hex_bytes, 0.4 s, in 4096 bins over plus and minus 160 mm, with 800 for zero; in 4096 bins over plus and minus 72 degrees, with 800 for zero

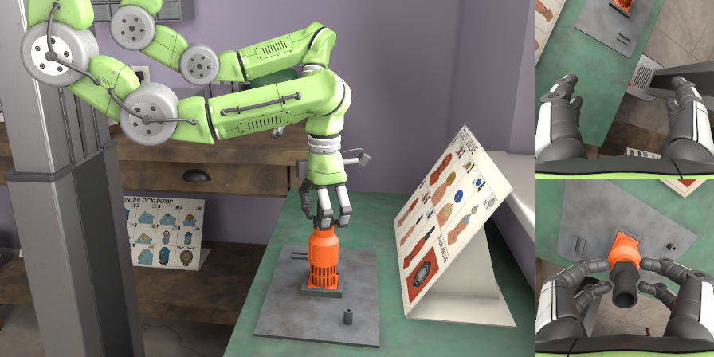R 96 416 871, 0 100 -1, 28 -1 -96, 36, tips 18 -26 131, 18 26 131, -18 26 130, -18 -26 131. L 84 329 1181, -16 88 -44, -94 -27 -21, 126, tips 18 74 147, 18 -74 147, -18 -74 147, -18 74 147. Base. Camera 564, -1 34 94, 100 3 0

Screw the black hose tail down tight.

7F87FB7EF80580280FD1B80183C7FA8007A47F38007B17F48008567F4800800800800800800000800800800800800800800800800800800800800800800
